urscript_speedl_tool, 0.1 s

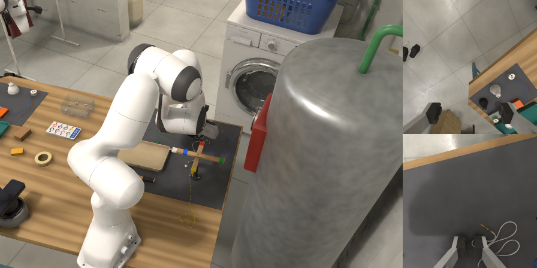R 62 1203 1171, 10 98 19, 89 0 -45, 12. L -735 991 1563, 4 100 5, 55 2 -83, 80. Camera 1218, 5 72 70, 100 -7 0

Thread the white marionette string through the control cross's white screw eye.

speedl(in_tool([-0.003, 0.001, 0.011, 0.00, 0.00, 0.00]), a=5) # right
rq_move(216) # right
speedl(in_tool([0.000, 0.000, 0.000, 0.00, 0.00, 0.00]), a=5) # left
rq_move(0) # left
